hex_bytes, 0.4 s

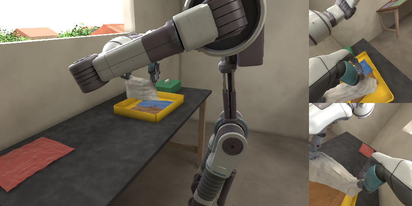R -186 313 1363, 0 100 -1, -51 -1 -86, 0, tips 18 44 152, 26 61 154, 6 69 152. L -19 314 1264, 0 100 -1, -51 -1 -86, 0, tips 26 -57 151, 30 -77 153, 5 -61 155. Base. Camera 565, -1 35 94, 100 3 0

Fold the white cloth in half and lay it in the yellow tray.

7C757290E800800800FF78008008008008008008008008007CF57091B800800800FF7800800800800800800800800800800800800
